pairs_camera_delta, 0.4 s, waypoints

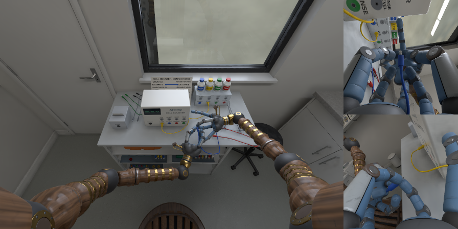R 172 80 950, -98 19 7, 15 45 88, 0, tips 0 -9 164, 116 0 178, 0 10 163, -115 0 177. L 173 113 934, 39 -83 41, -66 -56 -50, 38, tips 0 29 178, 30 0 178, 0 -29 178, -29 0 178. Base. Head 0 50. Camera 1742, 0 -64 -77

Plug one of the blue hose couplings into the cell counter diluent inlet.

R: position x=+0 y=+0 z=-1 rotation rx=+0.4 ry=+0.1 rz=-0.1 grip=+1 thumb thumb_x=+0 thumb_y=+9 thumb_z=-7 index index_x=+0 index_y=+0 index_z=+0 middle middle_x=+0 middle_y=-14 middle_z=-11 ring ring_x=-1 ring_y=-1 ring_z=+0 | L: position x=+0 y=+2 z=-1 rotation rx=-0.1 ry=+0.1 rz=+0.1 grip=-10 thumb thumb_x=+0 thumb_y=-2 thumb_z=+0 index index_x=-3 index_y=+0 index_z=+0 middle middle_x=+0 middle_y=+2 middle_z=+0 ring ring_x=+4 ring_y=+0 ring_z=+1 | base forward=+1 left=+0 turn_left=+0.0
